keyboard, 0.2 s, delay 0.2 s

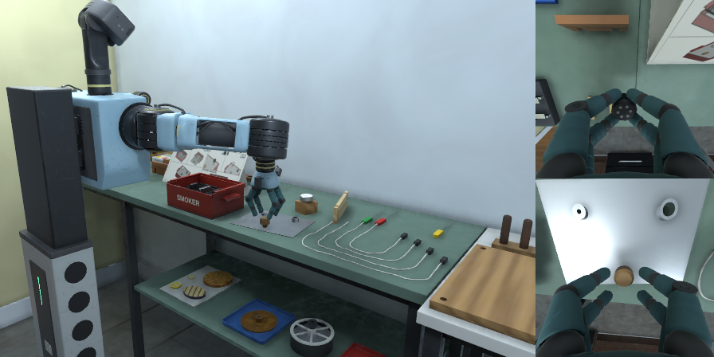R -5 448 1260, 0 100 0, 86 0 -51, 36, tips 18 -26 131, 19 26 131, -19 25 131, -19 -26 131. L -527 368 1794, 0 100 0, 77 0 -64, 6, tips 19 10 131, 19 -12 130, -19 -14 130, -19 13 130. Base. Camera 502, 0 26 97, 100 -1 0

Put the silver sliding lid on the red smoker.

L> a1 f1 x6 index 0 -1 1
